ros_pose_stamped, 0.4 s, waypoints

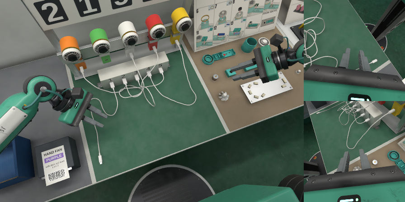R 470 -329 180, 26 72 -65, 94 -35 -1, 27. L 474 168 143, -43 -54 -73, -79 62 0, 23. Base. Camera 253 84 766, 34 -15 -93, -34 -94 3
right_pose: {position: {x: 0.4703, y: -0.3287, z: 0.1801}, orientation: {x: -0.746, y: -0.516, z: -0.343, w: 0.243}}
right_gripper: {position: 0.0268}
left_pose: {position: {x: 0.4744, y: 0.1680, z: 0.1429}, orientation: {x: 0.405, y: -0.836, z: 0.161, w: 0.334}}
left_gripper: {position: 0.0228}
base: {forward: 0.0000, left: 0.0000, turn_left: 0.000}

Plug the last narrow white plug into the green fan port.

left_pose: {position: {x: 0.4392, y: 0.2037, z: 0.1347}, orientation: {x: 0.205, y: -0.896, z: 0.083, w: 0.385}}
